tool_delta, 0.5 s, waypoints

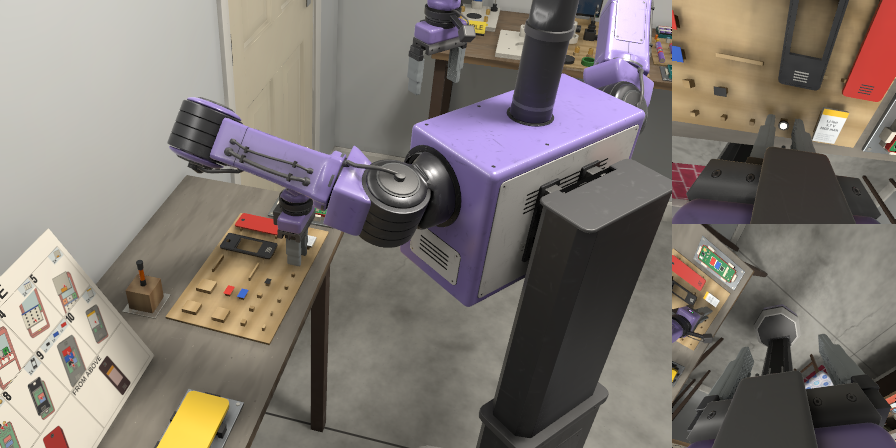R 214 605 1278, 0 100 0, 82 0 57, 94. L -59 933 1116, 0 100 0, 30 0 95, 26. Base. Camera 962, 2 61 80, 100 -3 0

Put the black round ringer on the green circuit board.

R500500500 L500500500500500500491 B500500500
